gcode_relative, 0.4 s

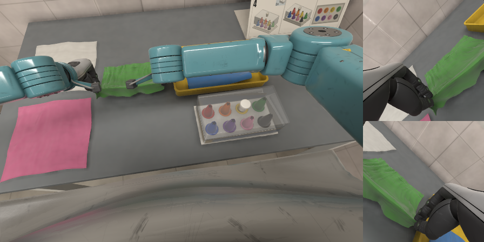R 481 -2 82, 5 0 -100, 100 -1 5, 0, tips 13 32 123, 20 43 123, 7 47 124. L 484 212 82, 5 0 -100, -100 1 -5, 0, tips 16 -35 124, 22 -48 125, 4 -44 124. Base. Head -9 66. Camera 118 -9 545, 40 -6 -91, -15 -99 0

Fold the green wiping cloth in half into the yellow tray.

T1 G91 G1 X-25.9 Y0.3 Z-18.2 A0.1 B0.8 C0.0 S0.0
T2 G91 G1 X-25.9 Y0.4 Z-17.8 A-0.2 B0.7 C0.1 S0.0
